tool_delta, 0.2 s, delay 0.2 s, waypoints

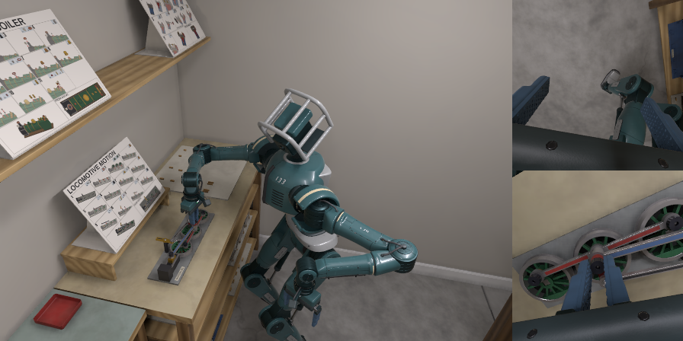R -239 1016 1189, 0 100 0, -41 0 -91, 16. L 178 1074 788, 0 100 0, -72 0 69, 110. Base. Camera 1107, 1 54 84, 100 -2 0

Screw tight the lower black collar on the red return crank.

R500500497500500500508 L500500499 B500500500
